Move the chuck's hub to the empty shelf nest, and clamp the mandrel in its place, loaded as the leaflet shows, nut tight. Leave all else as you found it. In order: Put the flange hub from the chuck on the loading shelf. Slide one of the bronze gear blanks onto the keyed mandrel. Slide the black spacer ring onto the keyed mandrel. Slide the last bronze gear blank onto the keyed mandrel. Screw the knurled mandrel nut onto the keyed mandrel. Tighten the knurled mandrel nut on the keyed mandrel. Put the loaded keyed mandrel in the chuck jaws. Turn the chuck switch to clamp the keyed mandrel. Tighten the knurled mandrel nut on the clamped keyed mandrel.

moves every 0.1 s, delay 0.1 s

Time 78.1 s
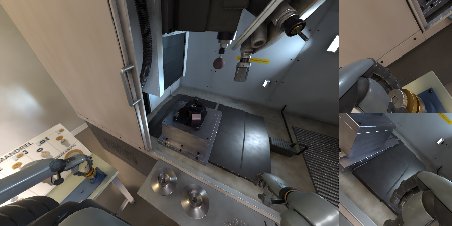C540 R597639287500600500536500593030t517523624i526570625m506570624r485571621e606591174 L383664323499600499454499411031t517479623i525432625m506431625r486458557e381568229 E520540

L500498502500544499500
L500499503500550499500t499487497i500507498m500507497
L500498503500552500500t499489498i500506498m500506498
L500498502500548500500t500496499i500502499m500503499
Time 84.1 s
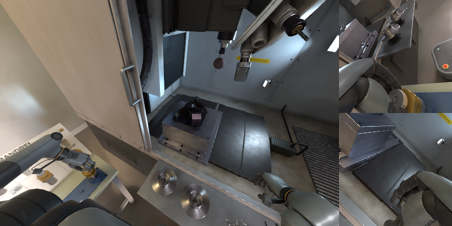C540 R597639287500600500536500593030t517523624i526570625m506570624r485571621e606590174 L383664323500600500400500499034t518480624i526430625m506429626r487458557e382577250 E520540

L499499499500457500500t500502500i500498500m500498500e500492464
L499499500500451500500t499505500i501493500m500492500r500500502
L499499500500449500500t499505500i501492500m500492499r500501505
L499499500500450501500t499503500i501494500m500495499r500500506e499474471
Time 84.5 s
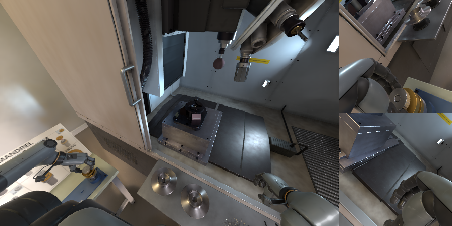C540 R597639287500600500536500593030t517523624i526570625m506570624r485571621e606591175 L383664323500600499416499446040t518483624i526427625m506427626r487458557e382575238 E520540

L499499501501460501500r500501506
L500500500501470500500t500499500r500501505e499481490
L501500500501474500500r500501504e507506481
L502500500501474500500e520536467
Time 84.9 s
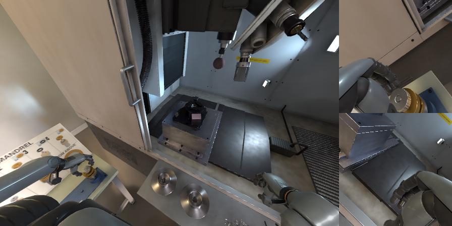C540 R597639287500600500536500593030t517523624i526570625m506570624r485571621e606591175 L383663323500600499463499407048t517486624i526421625m506421625r487459564e381564229 E520540

L501500500501470500500
L500500499501466501500
L501501500500463501500
L501502501500456501500
